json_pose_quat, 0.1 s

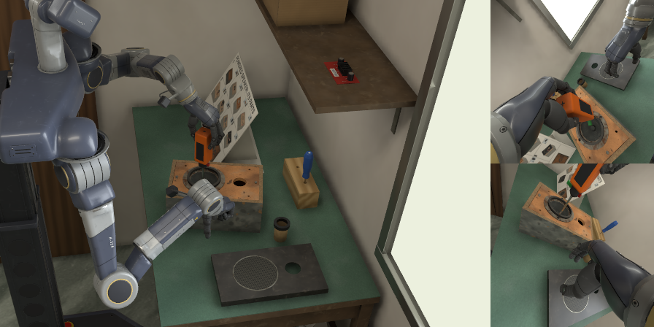R 409 -102 183, 0 0 -100, 51 86 0, 60, tips 15 9 124, 24 84 126, 6 85 126, -10 41 66, -21 40 59. L 416 100 326, 0 0 -100, -86 50 0, 34, tips 7 -22 123, 25 -69 125, 7 -73 125, -10 -43 56, -22 -41 51. Base. Camera 156 -1340 1415, 20 76 -62, 97 -22 6
{"right": {"position": [0.409, -0.102, 0.183], "rotation": [0.001, -0.262, -0.965, 0.001], "gripper": 0.060, "thumb": [0.015, 0.009, 0.124], "index": [0.024, 0.084, 0.126], "middle": [0.006, 0.085, 0.126], "ring": [-0.010, 0.041, 0.066], "little": [-0.021, 0.040, 0.059]}, "left": {"position": [0.416, 0.100, 0.326], "rotation": [0.001, -0.498, 0.867, -0.001], "gripper": 0.034, "thumb": [0.007, -0.022, 0.123], "index": [0.025, -0.069, 0.125], "middle": [0.007, -0.073, 0.125], "ring": [-0.010, -0.043, 0.056], "little": [-0.022, -0.041, 0.051]}, "base": [0.000, 0.000, 0.000]}

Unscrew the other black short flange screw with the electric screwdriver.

{"right": {"position": [0.408, -0.102, 0.183], "gripper": 0.061, "index": [0.024, 0.085, 0.125]}, "left": {"position": [0.414, 0.101, 0.317], "rotation": [0.001, -0.498, 0.867, -0.005], "gripper": 0.020, "thumb": [0.019, -0.070, 0.101], "index": [0.021, -0.045, 0.117], "middle": [0.005, -0.047, 0.115], "little": [-0.021, -0.041, 0.051]}}
